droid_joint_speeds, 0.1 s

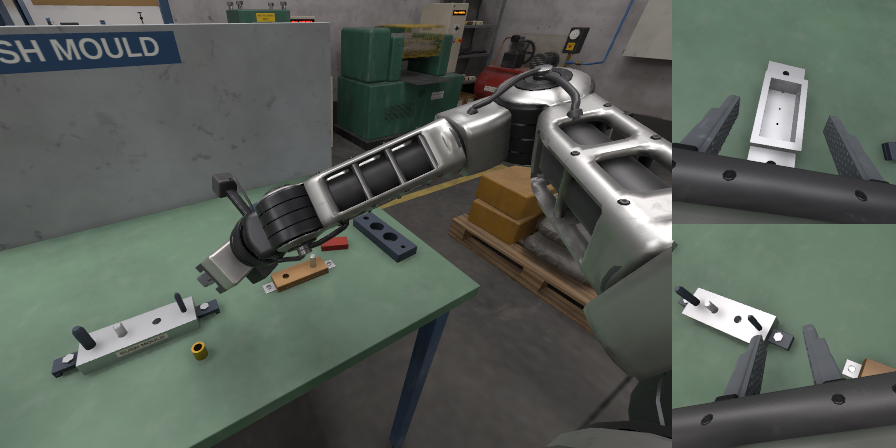R joints 102 39 -114 118 -135 44 69, 498 -50 991, 61 40 -69, 56 -83 0, 38. L joints 13 46 -1 107 -135 64 6, 538 361 952, 76 -11 -64, -14 -99 0, 84. Torso joints 427. Base. Camera 116 -44 1317, 70 -41 -58, -50 -86 0

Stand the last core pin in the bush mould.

[-0.01, 0.75, -0.15, 0.15, 0.06, -0.29, -0.59, 0.66, -0.07, -0.04, -0.01, -0.04, -0.04, -0.10, -0.03, 0.24, 0.039, 0.000, 0.000, 0.00]
